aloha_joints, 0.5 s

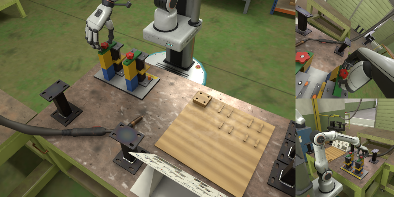R joints 9 -8 123 -11 33 -5, 566 -68 245, 0 -1 -100, 98 -19 0, 50, tips 21 31 176, 30 102 178, 6 103 178, -18 103 173, -39 106 155. Torso joints 342. Base. Camera 1265 733 981, -52 -40 -76, -56 82 -5
[0.164, -0.145, 2.147, -0.195, 0.575, -0.087, 0.37, 0.021, 0.031, 0.176, 0.030, 0.102, 0.178, 0.006, 0.103, 0.178, -0.018, 0.103, 0.173, -0.039, 0.106, 0.155, 0.342, 0.000, 0.000, 0.000]

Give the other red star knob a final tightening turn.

[0.164, -0.146, 2.147, -0.194, 0.574, -0.090, 0.21, 0.021, 0.043, 0.176, 0.030, 0.089, 0.178, 0.006, 0.091, 0.178, -0.018, 0.091, 0.173, -0.040, 0.094, 0.155, 0.342, 0.000, 0.000, 0.000]
